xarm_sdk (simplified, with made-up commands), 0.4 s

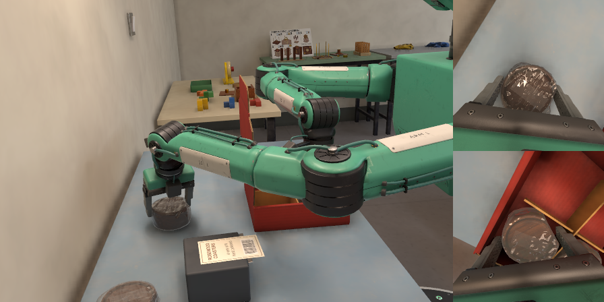R 417 54 47, 3 3 -100, 69 -72 0, 97. L 781 33 41, 14 -36 -92, -93 -38 1, 89. Base. Camera 645 960 492, -2 -95 -32, -100 4 -6
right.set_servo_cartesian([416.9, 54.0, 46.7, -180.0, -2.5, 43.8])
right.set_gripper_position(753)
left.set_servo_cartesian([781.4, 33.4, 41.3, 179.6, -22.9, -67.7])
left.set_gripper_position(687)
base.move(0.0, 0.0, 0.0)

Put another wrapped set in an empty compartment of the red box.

right.set_servo_cartesian([417.8, 51.1, 75.4, -179.5, -2.1, 42.8])
right.set_gripper_position(757)
left.set_servo_cartesian([765.6, 68.9, 83.6, 179.5, -22.5, -65.9])
left.set_gripper_position(626)
base.move(0.0, 0.1, 0.0)
